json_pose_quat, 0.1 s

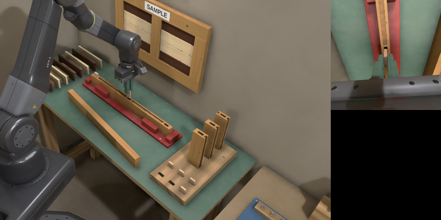R 545 -133 108, 0 0 -100, -95 33 0, 7. Base. Camera -413 -644 973, 70 25 -66, 40 -91 8
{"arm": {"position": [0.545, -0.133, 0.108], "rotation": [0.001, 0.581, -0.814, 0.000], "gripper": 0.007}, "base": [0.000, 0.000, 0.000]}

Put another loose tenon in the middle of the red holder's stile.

{"arm": {"position": [0.545, -0.133, 0.106], "rotation": [0.000, 0.581, -0.814, 0.000], "gripper": 0.000}}
